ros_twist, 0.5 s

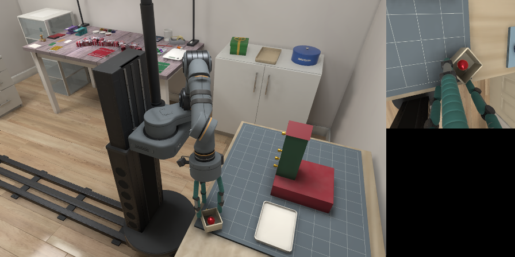R 381 -259 38, 15 -18 -97, 60 -77 23, 67. Base. Camera 561 -795 804, -32 73 -61, 92 40 0

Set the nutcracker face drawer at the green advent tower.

twist: {linear: {x: 0.014, y: 0.049, z: 0.106}, angular: {x: 0.00, y: 0.01, z: 0.18}}
gripper: {position: 0.066}
cmd_vel: {linear: {x: 0.000, y: 0.000}, angular: {z: 0.000}}
